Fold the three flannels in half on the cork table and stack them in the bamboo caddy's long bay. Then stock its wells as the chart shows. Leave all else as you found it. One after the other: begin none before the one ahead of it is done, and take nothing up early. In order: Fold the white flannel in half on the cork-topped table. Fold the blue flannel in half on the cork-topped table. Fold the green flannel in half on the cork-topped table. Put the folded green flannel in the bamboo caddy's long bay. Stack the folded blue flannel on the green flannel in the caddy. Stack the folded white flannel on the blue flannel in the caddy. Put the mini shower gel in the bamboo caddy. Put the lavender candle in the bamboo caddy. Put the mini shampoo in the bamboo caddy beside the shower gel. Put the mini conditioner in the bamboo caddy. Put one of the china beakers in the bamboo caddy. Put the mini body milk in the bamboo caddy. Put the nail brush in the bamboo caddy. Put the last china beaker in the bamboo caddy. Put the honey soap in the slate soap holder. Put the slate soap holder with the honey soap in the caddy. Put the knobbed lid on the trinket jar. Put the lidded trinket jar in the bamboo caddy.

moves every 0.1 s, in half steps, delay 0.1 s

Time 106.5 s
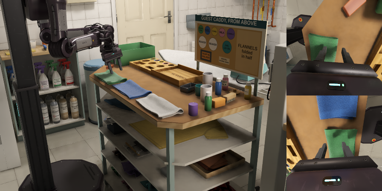C520 R456615681518598511414521453050e402561599 L442614724500600500587500549050e353561711

R500500500498500502500 L500502500
R504504502496500506497 L500504500500500502500
R512508505494500510500 L500508498498500504500
R516512507491500514500 L502512498496500504497
R520514507489500520500 L502516498496500506500
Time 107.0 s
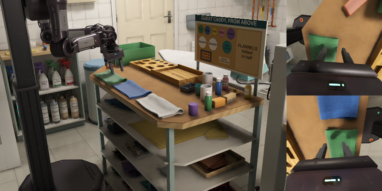C520 R458616682512599507413514452047e403561602 L442616724498600498587502549050e354561710

R522516507487500521500 L502518496498500506500
R520516507489500520500 L502518498498500506500
R516516507491500518500 L502518498498500506500
R510514504493500512500 L500516496498500504500
R506514500496500506500 L498514496
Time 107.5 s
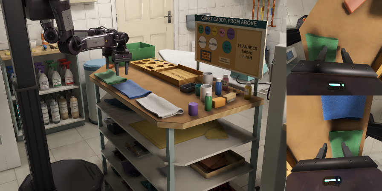C520 R463621684493600496413492452047e408561619 L443621723492600495587509549047e359561709

R502514498 L498514498
R498514498500500500500 L498514500
R498514500 L498514500
R498514500 L498514500
R500512500 L498514498
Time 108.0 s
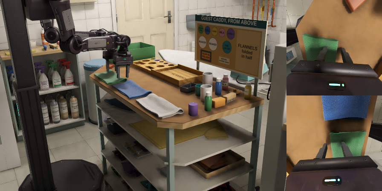C520 R464625684492600495413491452047e409560621 L443625723492600495587509549047e360561708

R500510500 L500512498
R498508500 L500506498
R498504498 L498502500
L498502500
hold
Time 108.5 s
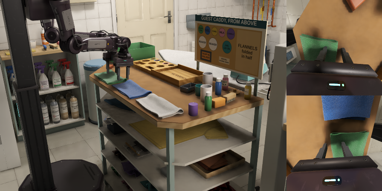C520 R464628684492600496413491452047e408560621 L443628723492600495587509549047e360560708

hold
R498500500500500500495 L498500500500500500495
hold
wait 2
R500500500500500500495 L498500500500500500496
R498500498 L498500498
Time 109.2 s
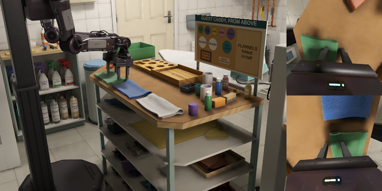C520 R463628684491600495413490452038e408560622 L443628723492600495587510549039e361560708

R498500498500500500496 L498500498500500500495
R496500498500500502500 L496500498
R496500498500500502496 L494500498500500502496
R494500496 L494500496
R494500496498500502494 L494500498498500502495
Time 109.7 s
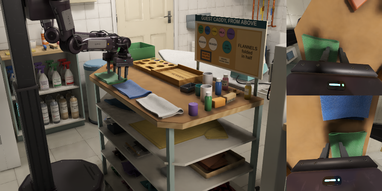C520 R463628684490599495413489452030e408560622 L443627723490599494587511549030e360560708

R492500496 L492500496498500502500
R494500496498500502496 L494500496498500502496
R492502496 L494502498
R494500496500500504497 L494500498498500504496
R494500496498500504500 L492500496
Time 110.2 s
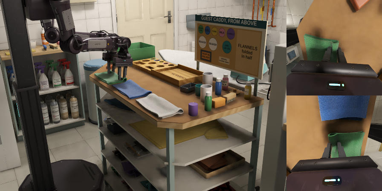C520 R462628683488599493413486452018e408560622 L441628722488599493586514548017e361560707

R494500496498500504495 L494502496498500504496
R492500496498500506500 L494500496498500506500
R492500496496500506494 L492500496498500506492
R494500496496500506500 L492500496496500506493
R494500496496500506494 L492500496496500508494
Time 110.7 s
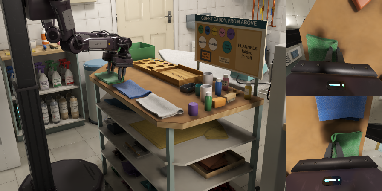C520 R461627683484598491414482452012e409560623 L441627722484598491586518548012e362560708

R492500496496500506494 L490500496496500508494
R492500496498500506495 L490500496498500506494
R494498496498500504495
L496500498500500500494
R496500498500500500500 L496500498498500500494
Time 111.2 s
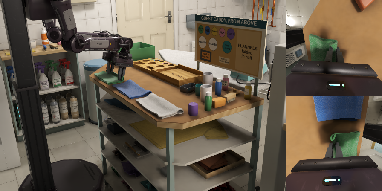C520 R460627682479597488415476453006e410560624 L439627721479597488585524548011e364560708

L498500498500500500495
hold
L498500500500500500500
L496500500500500500495
L496500500500500500495
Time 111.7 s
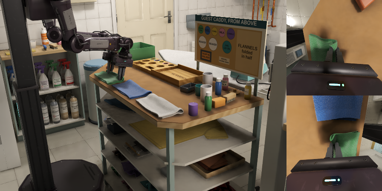C520 R460627682479597488415476453006e410560624 L439627721479597488585524547010e364560708

L496500500500500500495
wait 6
R498498498 L498498498
R498494498500500498500 L498494498500500498500
R498488498502500496500 L496486500502500496500
R496480498504500494500 L496480500504500494500
R496474498504500492500 L496476498504500494500
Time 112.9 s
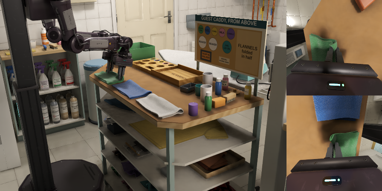C520 R460625682480597490415478453006e409560622 L439625721481598489585522548009e361560708

R498472498504500492500 L498472498504500492500
R500472500504500492500 L498470498504500492500
R498472500504500492500 L498472498504500492500
R498470498504500490500 L498470500504500490500
R498468498506500490500 L498468498504500490500
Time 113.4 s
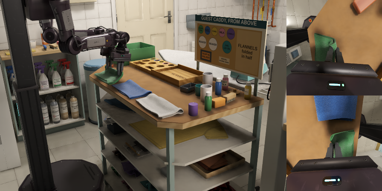C520 R459619682487599493414485452005e408561618 L439619721487599493586515548009e357561709

R500464498507500488500 L498464500506500490500
R500462500507500488500 L500462500509500488500
R502460502507500486500 L502462500507500486500
R504460502509500486500 L502460502507500486500
R508460502509500484500 L508458504509500484500
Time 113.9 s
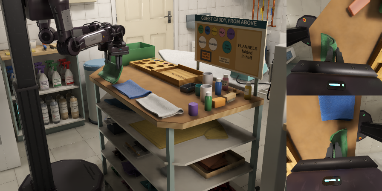C520 R460608682499600500413499451005e408561609 L439608721500600499587501549009e350561712

R514460507509502484500e521498481 L514460509511500484500e493498528
R525460515511500482500 L523460515511500484500e505498528
R535460520511500482500 L535460522509500482500e513498523
R545460524511500480500 L545460526509500480500
R549462526511500480500 L549462526511500480500
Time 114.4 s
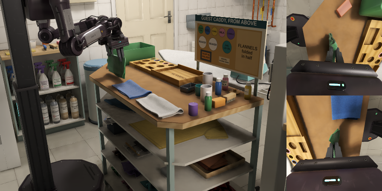C520 R465598685513599508413516452005e413561606 L445598724514599507586484548009e349561718

R545466526509500480500 L545466524511500482500
R537470522509500484500 L537470522509500484500
R525478513507500488500 L525478515507500488500
R516484507504500492500 L514486509504500492500
R506492502 L504492504
